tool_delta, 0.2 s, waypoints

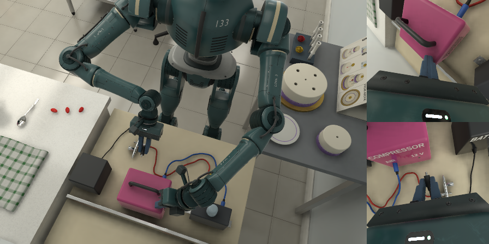R -104 976 414, -14 87 -48, -96 -1 28, 13. L -38 941 205, -61 79 1, 79 61 -3, 0. Base. Camera 1071, 4 88 48, 100 -4 0

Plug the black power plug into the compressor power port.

R501484520500500500487 L500506509498500500501 B500500500
